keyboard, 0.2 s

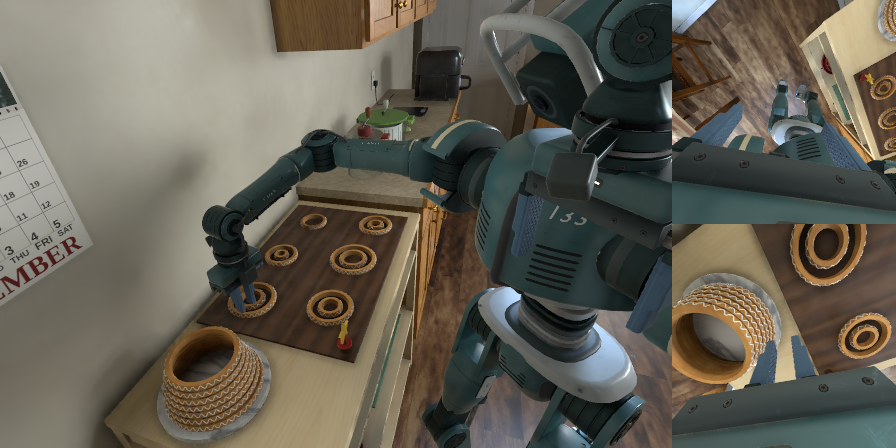R -245 567 606, 0 100 0, 53 0 85, 22. L 210 244 273, 0 100 0, -43 0 90, 110. Base. Camera 715, -4 53 85, 100 7 0

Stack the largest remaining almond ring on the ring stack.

R> d29 f7 w36
